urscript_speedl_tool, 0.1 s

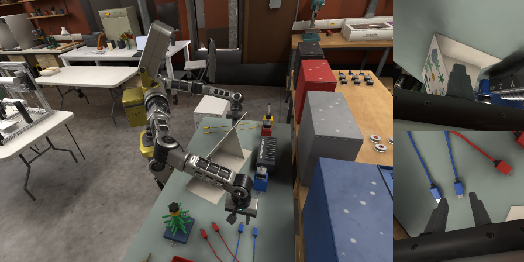R 95 756 466, 2 100 5, -95 0 33, 37. L 150 754 1049, -23 74 -63, 94 0 -34, 0. Base. Camera 1719, -6 57 82, 99 10 0

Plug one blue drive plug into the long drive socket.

speedl(in_tool([0.000, 0.000, 0.000, 0.00, 0.00, 0.00]), a=5) # right
rq_move(169) # right
speedl(in_tool([0.013, -0.014, 0.145, 0.00, 0.00, 0.00]), a=5) # left
rq_move(255) # left
set_base([0.000, 0.000, 0.00])
